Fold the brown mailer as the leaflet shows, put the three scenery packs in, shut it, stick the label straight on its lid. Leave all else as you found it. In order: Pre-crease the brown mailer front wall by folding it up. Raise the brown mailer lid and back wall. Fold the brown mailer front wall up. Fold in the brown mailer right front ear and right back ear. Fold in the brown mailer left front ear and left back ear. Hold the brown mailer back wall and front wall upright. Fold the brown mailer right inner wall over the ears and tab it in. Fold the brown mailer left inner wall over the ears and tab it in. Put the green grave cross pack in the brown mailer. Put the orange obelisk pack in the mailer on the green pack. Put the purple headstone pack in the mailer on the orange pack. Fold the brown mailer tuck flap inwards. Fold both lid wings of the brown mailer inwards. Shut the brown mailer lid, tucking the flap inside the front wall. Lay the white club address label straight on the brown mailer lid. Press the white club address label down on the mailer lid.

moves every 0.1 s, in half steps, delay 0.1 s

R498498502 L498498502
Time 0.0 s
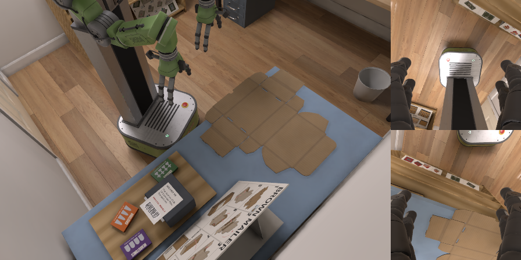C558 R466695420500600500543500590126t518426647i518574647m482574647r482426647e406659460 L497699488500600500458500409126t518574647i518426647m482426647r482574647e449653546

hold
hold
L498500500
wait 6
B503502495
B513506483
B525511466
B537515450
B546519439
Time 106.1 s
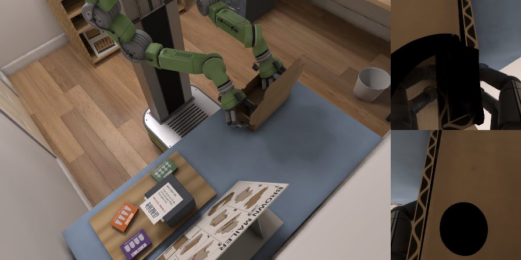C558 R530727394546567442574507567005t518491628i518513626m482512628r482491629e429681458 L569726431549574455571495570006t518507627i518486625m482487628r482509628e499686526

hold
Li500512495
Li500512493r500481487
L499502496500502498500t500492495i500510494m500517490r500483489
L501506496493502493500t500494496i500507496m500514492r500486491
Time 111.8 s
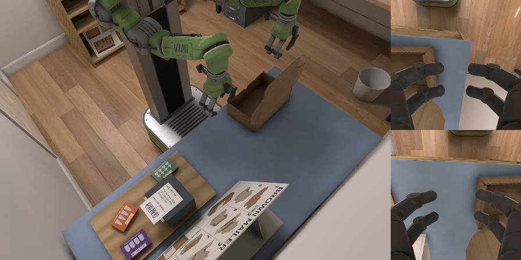C558 R504699399500600499571501570101t519442648i518559648m482559648r482441648e445658445 L565699459500600500572500570030t518523631i518477631m482477631r482523631e514662511

Rt500484499i500515499m500515499r500485499
Rt500493499i500505499
hold
hold
Lt500506506i500494506m500494506r500506506
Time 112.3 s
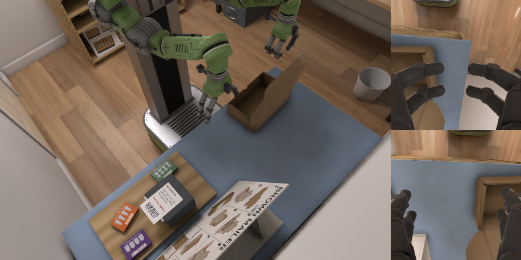C558 R504699399500600499571501570126t519426647i518574647m482574647r482426647e445658445 L565699459500600500572500570030t518523631i518477631m482477631r482523631e514662511

Lt500518514i500479515m500479515r500521515
Lt500537516i500461516m500461516r500539516
Lt500540510i500457509m500457509r500543509
Lt500528503i500470502
Lt500517499i500485499r500515499
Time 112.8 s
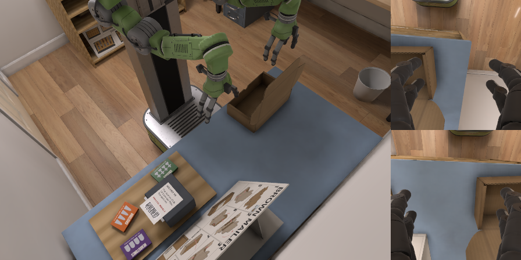C558 R504699399500600499571501570126t519426647i518574647m482574647r482426647e445658445 L565699459500600500572500570119t519566648i518431647m482431648r482569647e514662511

Li500495499m500495499r500505499
hold
B500499500
B501492501
B502480503
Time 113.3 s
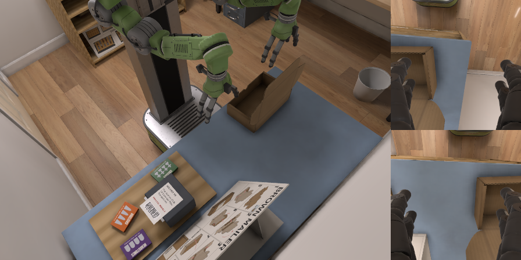C558 R503699399500600499571501570126t519426647i518574647m482574647r482426647e444658444 L565699458500600499572500570126t519574647i518426647m482426647r482574647e513662510

B504465506
B505454509
B506446510
B506443510
B506444510
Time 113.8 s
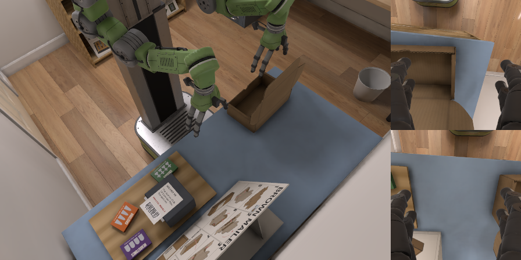C558 R490699382501600499569500572126t519426647i518574647m482574647r482426647e430658426 L550699443500600500570500572126t519574647i518426647m482426646r482574647e498662494

B505450509
B504461508
B503474505
B502488502
hold
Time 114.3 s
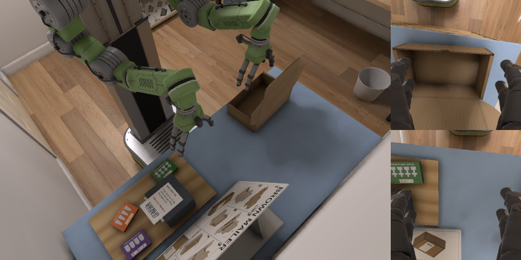C558 R481699369501600499568500574126t519426647i518574647m482574647r482426647e420658412 L539699431500600500568500573126t519574647i518426647m482426646r482574647e486662481

hold
hold
hold
hold
hold
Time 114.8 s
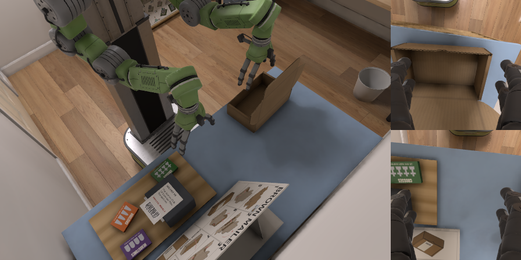C558 R482699370500600499568501574126t519426647i518574647m482574647r482426647e420658413 L540699432500600500568500573126t519574647i518426647m482426646r482574647e486662482

hold
hold
hold
hold
R471496483t500505500i500495500m500495500r500505500 L535496539498524500500t500495500i500505500m500505500r500495500e514496508
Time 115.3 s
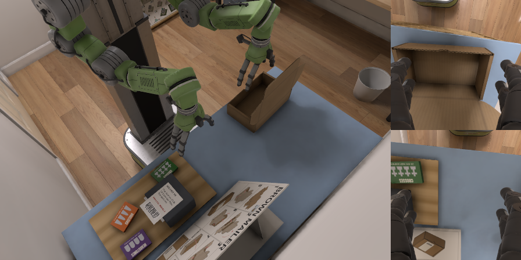C558 R482699370500600499568501574126t519426647i518574647m482574647r482426647e420658412 L540699432500600500568500573126t519574647i518426647m482426646r482574647e486662482

R441494462t500511500i500490500m500490500r500510500e488502500 L570496575498548500500t500490500i500511500m500511500r500489500e523488514
R427496454500502500500t500511500i500489500m500489500r500511500 L585494593498560500500t500489500i500512500m500512500r500488500e531484517
R429500454t500509499i500491499m500491499r500509499 L578496588498564500500t500491500i500511500m500511500r500489500
R434504447500502502500t500499501i500497501m500498501r500502501 L564496574496570501500t500493500i500511500m500511500r500489500
R439508444t500495500i500500499m500500499r500500499 L547498559496576501500t500495500i500511500m500511500r500489500
